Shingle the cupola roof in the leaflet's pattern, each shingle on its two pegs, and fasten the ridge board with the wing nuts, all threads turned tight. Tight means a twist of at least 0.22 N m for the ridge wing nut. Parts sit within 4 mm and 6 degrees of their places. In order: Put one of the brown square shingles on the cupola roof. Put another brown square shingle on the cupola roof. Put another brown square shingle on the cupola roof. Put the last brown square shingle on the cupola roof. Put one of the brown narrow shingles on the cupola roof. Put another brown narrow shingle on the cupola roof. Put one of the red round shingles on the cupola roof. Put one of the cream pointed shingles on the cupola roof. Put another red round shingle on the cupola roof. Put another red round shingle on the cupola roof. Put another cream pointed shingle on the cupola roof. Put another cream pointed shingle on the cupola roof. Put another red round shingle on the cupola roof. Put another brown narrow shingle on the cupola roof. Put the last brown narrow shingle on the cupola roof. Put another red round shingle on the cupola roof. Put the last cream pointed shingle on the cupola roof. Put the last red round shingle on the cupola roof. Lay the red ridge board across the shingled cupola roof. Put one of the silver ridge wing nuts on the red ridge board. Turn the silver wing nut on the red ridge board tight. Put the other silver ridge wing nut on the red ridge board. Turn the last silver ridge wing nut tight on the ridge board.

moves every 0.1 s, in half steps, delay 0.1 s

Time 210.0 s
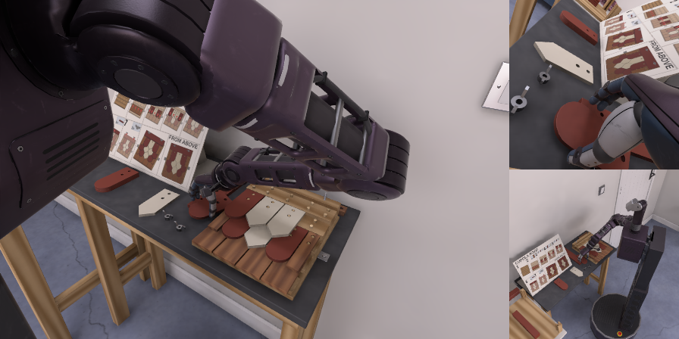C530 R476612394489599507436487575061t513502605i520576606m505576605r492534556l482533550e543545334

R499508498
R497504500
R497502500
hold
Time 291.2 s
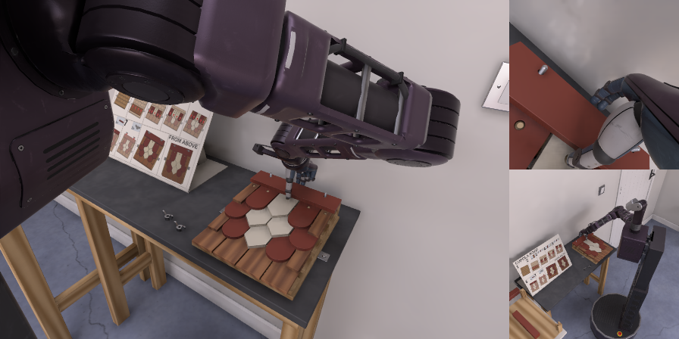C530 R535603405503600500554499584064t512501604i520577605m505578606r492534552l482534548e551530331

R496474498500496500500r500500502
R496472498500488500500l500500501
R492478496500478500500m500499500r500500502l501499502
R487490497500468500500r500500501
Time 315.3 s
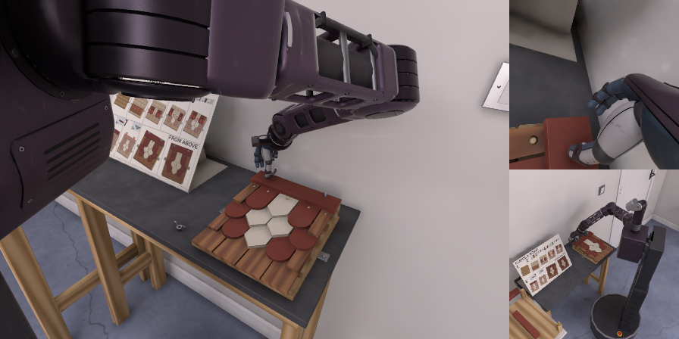C530 R514600423500600500470500595048t515507604i520568605m505568605r491533556l481533549e545521349

Rt500507500
R497498503
R495498509t499506500
R491498515t498506500
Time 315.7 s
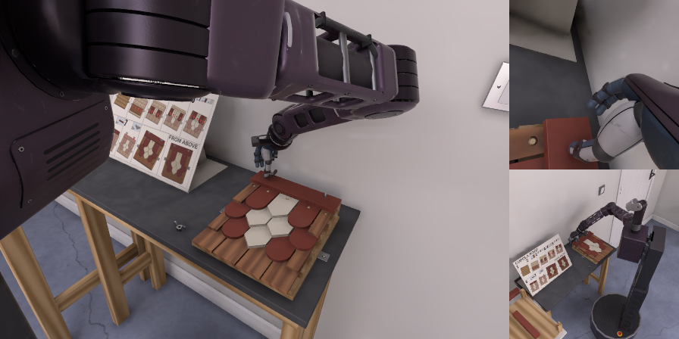C530 R514600423500600500470500595045t516510605i520568605m505568605r491533556l481533549e545521349

R494498518
R499498518t498505500
R504498517t498505500
R507500515t497505499
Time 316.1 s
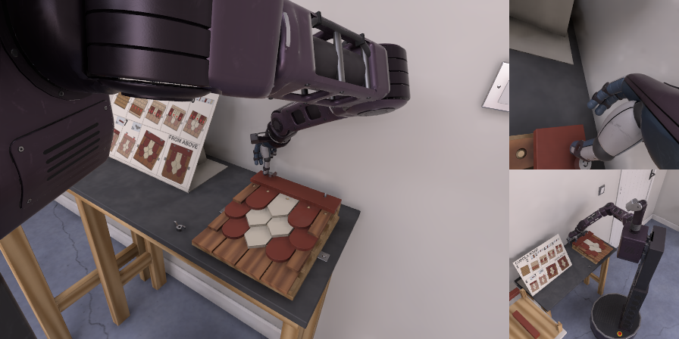C530 R514599427500600500470500595044t515511605i520568605m505568605r491533556l481533549e544521352

R510500512
R513500507
R517500505t496502500
R516500500
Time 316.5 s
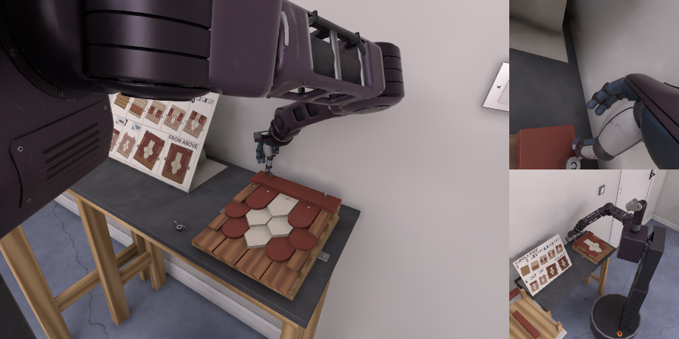C530 R516600429500600500470500595041t515515604i520568605m505568605r491533556l481533549e542521354

R517500496t495500500
R517500492t495498500
R514500486t494497500
R512500483t495495500
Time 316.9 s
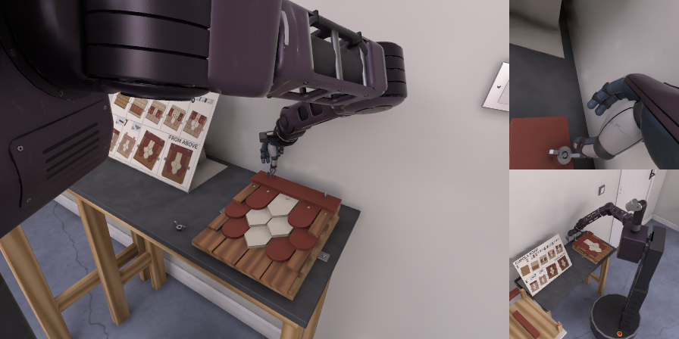C530 R519599429500600500470500595039t513516604i520568605m505568605r491533556l481533549e543521353

R508502478
R504502476t497494499e510492490
R498502476t498493499
R494500479t500492500
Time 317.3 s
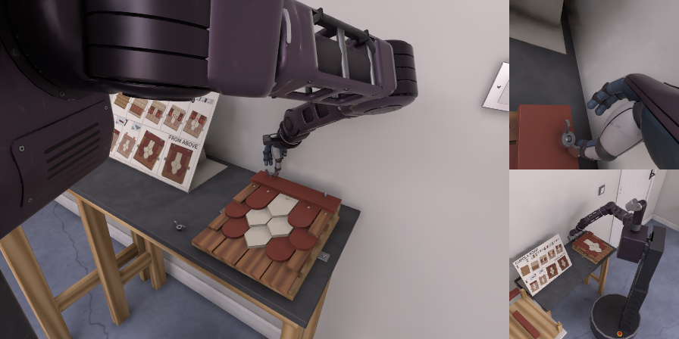C530 R521599426500600500470500595041t509515604i520568605m505568605r491533556l481533549e545520350

R488500482t502493500
R485498484t504495500
R481498487t505496500
R481498492t506498501
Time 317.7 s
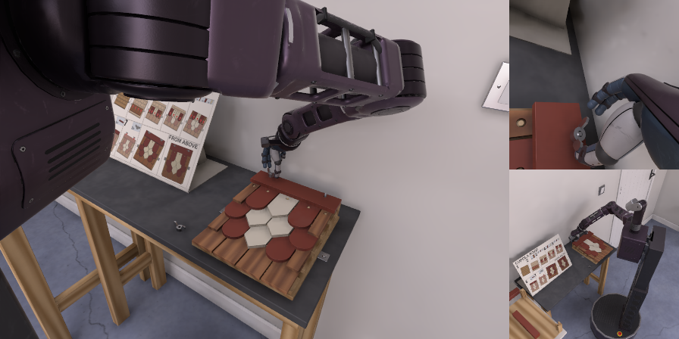C530 R519600422500600500470500595047t508509604i520568605m505568605r491533556l481533549e546519348

R479500496
R477500500t506500501
R478498505t506502501
R482498509
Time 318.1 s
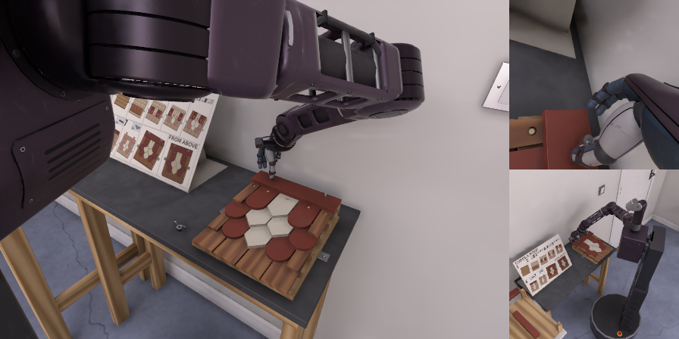C530 R516600422500600500470500595050t511506604i520568605m505568605r491533556l481533549e546520348

R486498514t504505500
R489498514t503506500
R493498516t503508500
R498498517
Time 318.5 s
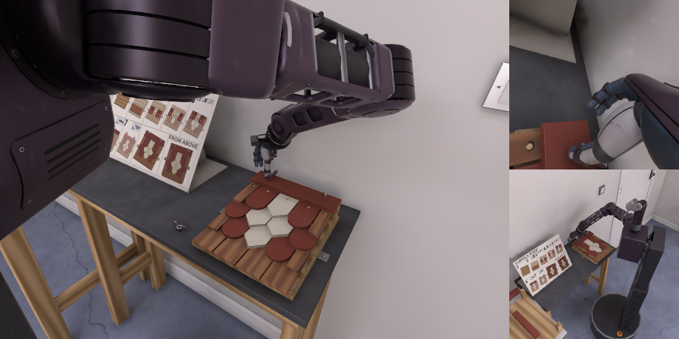C530 R514600425500600500470500595049t514506605i520568605m505568605r491533556l481533549e544521350

R502498519t501509499
R507498518t499508499
R510498515t498508499
R513498510t497506499
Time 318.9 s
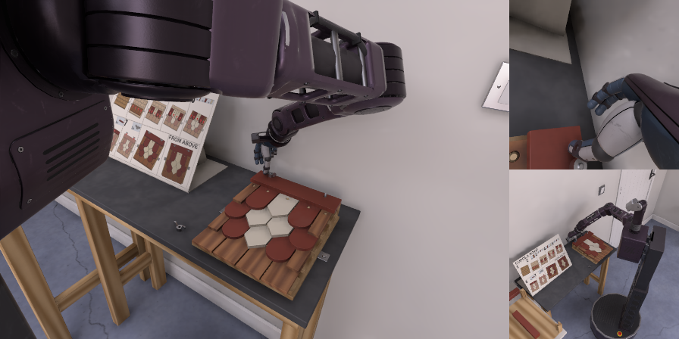C530 R514600428500600500470500595044t517511604i520568605m505568605r491533556l481533549e543521353

R517498505t496505500
R516500500t495503500
R517500496t494502500
R517500492t493500500
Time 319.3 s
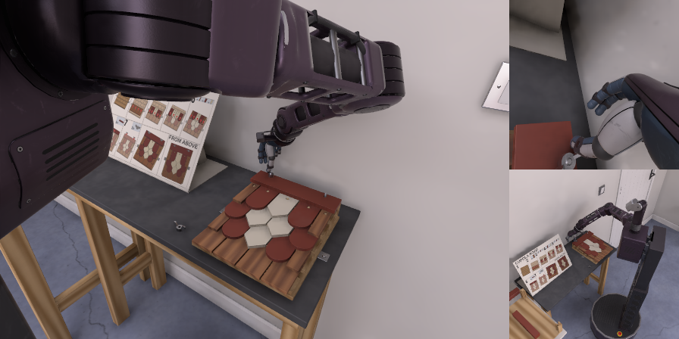C530 R517600429500600500470500595040t517516604i520568605m505568605r491533556l481533549e542521354

R517500489t493498500
R513502484t493496500
R508502481t494495500e508492491
R504502479t496493500
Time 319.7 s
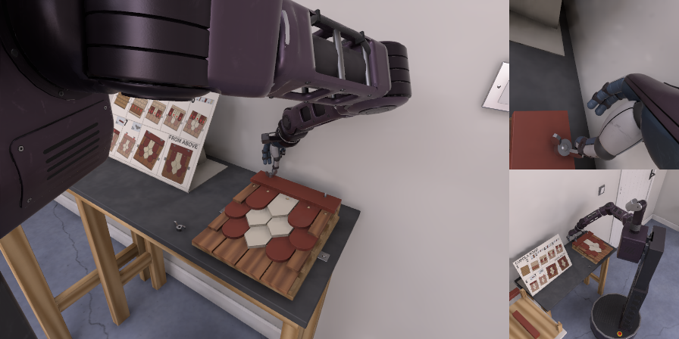C530 R520600428500600500470500595038t512517604i520568605m505568605r491533556l481533549e544520352

R500500477t498492500
R495502475t500492500
R491502479t501492500
R486500483t503493500
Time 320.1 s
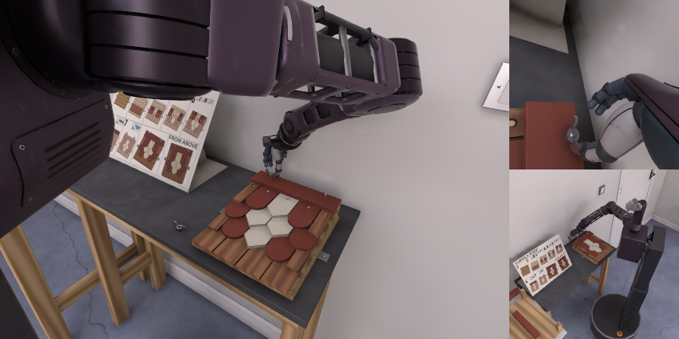C530 R521600424500600500470500595043t508513604i520568605m505568605r491533556l481533549e546519349

R481498487
R480498491t505496501
R479498496t505498501
R480498501t506500501
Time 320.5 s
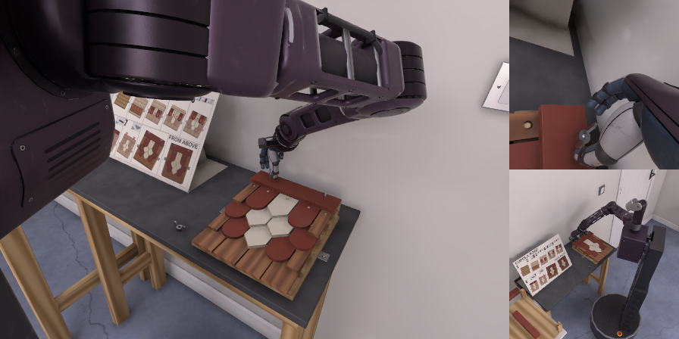C530 R518600422500600500470500595048t509507604i520568605m505568605r491533556l481533549e546520348

R480498504t506502501
R481498508t506504500
R485500510t505505500
R487500513t505506500
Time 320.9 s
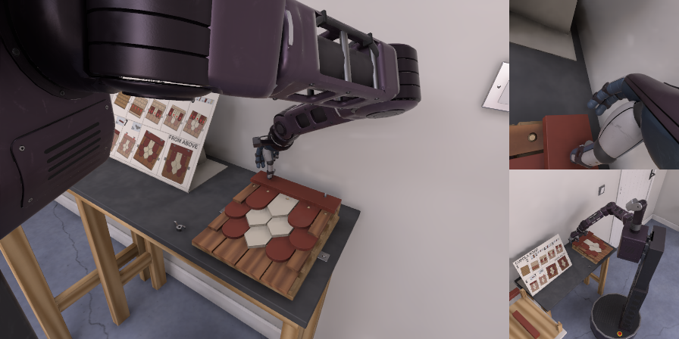C530 R515600423500600500470500595050t511505605i520568605m505568605r491533556l481533549e545521349

R490498513t505508500
R491498515t505510500
R494498515t505512500
R494498515t505514500
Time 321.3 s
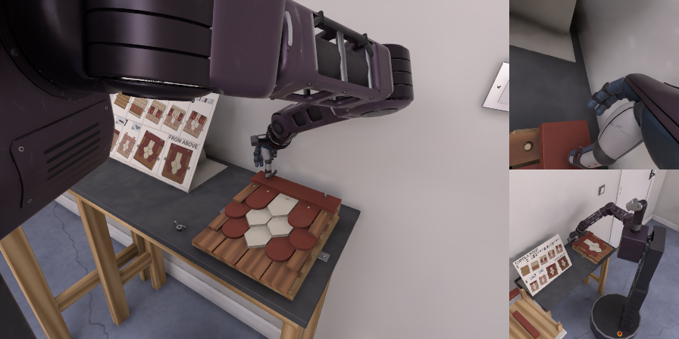C530 R514600425500600500470500595053t513502604i520568605m505568605r491533556l481533549e544521351

R496498514t504517500
R494498512t503519499
R494498512t502521499
Rt502523499
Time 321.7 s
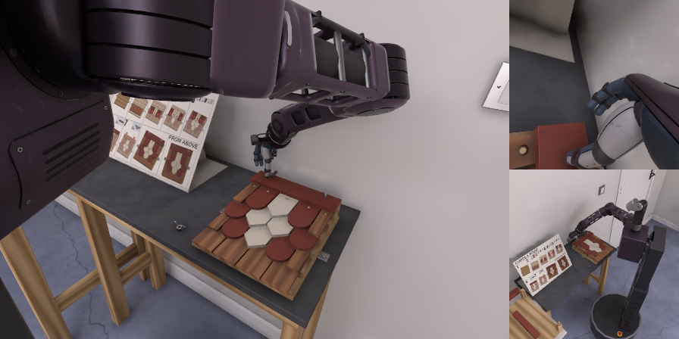C530 R514600426500600500470500595054t515501604i520568605m505568605r491533556l481533549e543521352

Rt501525498
Rt501527498
Rt501528497
Rt501529496
